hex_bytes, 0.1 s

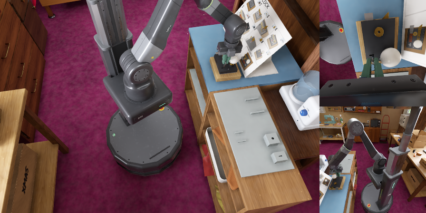R 312 935 852, 0 100 0, 99 0 12, 7. Base. Camera 1044, -3 85 53, 100 4 0

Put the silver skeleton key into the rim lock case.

7FF7FD7A7800800800EBB800800800
